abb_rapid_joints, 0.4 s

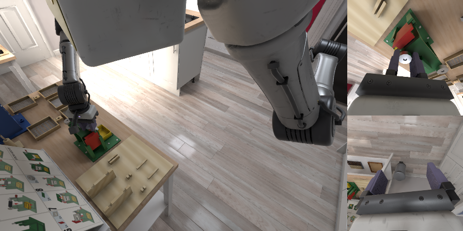R joints 34 20 -29 77 -145 96 -10, 575 -235 314, 3 7 -100, 52 -85 -4, 94. L joints -13 44 -102 112 -22 -72 -22, -128 191 159, 0 0 -100, -79 62 0, 27. Torso joints 692. Base. Camera -111 -393 721, 41 56 -72, 82 -57 3
T_ROB_R: MoveAbsJ [33.8,20.3,-29.0,76.6,-145.0,96.1,-9.6], vmax, fine, tool0;
T_ROB_R: g_MoveTo 94.0;
T_ROB_L: MoveAbsJ [-12.9,44.5,-101.9,112.0,-22.2,-71.6,-21.6], vmax, fine, tool0;
T_ROB_L: g_MoveTo 27.2;
Set_torso [692.1];
Set_base [0.0,0.0,0.0];

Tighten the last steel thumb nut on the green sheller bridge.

T_ROB_L: MoveAbsJ [-0.2,41.1,-118.6,112.0,-19.0,-75.4,-64.0], vmax, fine, tool0;
T_ROB_L: g_MoveTo 0.2;
